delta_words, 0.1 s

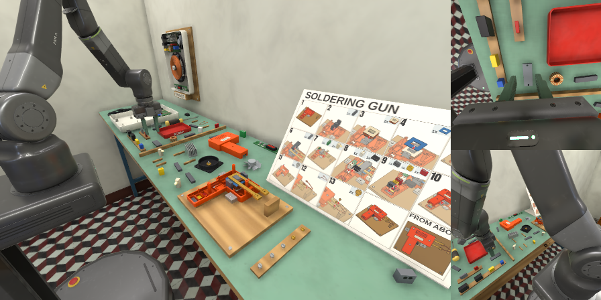R -351 336 861, 0 100 0, 79 0 61, 38. Base. Camera 402, -3 47 88, 100 5 0

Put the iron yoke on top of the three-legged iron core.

R right 5 down 2 near 4 tipaway 0 B500500500
